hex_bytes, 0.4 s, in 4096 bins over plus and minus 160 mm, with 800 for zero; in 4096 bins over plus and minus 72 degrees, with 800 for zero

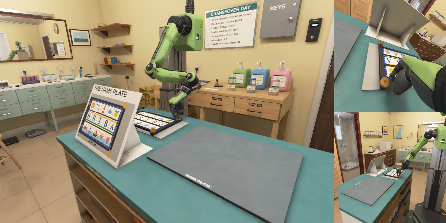R 45 334 910, 3 100 -9, -93 0 -36, 0, tips 10 46 118, 16 57 124, 7 43 65, -10 40 58. Base. Camera 367, -1 32 95, 100 3 0

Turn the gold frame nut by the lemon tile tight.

800800800800800800B358687568177F08A98078017FE8688017FC85C804800803
